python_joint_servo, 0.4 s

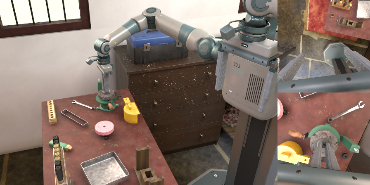R joints 19 98 -32 99 -84 75 -162, 412 -671 122, -1 0 -100, -22 -98 0, 11. L joints 149 33 -117 93 -42 99 -129, 501 202 546, 0 0 -100, 0 -100 0, 128. Torso joints 661. Base. Camera 1123 571 972, -51 -68 -52, -79 61 -1
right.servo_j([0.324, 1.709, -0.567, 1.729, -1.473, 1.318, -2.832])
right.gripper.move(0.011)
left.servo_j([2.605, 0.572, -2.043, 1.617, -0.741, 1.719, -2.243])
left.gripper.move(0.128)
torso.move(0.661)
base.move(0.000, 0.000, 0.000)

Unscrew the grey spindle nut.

right.servo_j([0.325, 1.708, -0.567, 1.727, -1.472, 1.318, -2.877])
right.gripper.move(0.000)
left.servo_j([2.604, 0.571, -2.043, 1.616, -0.741, 1.719, -2.244])
base.move(0.000, 0.000, 0.001)
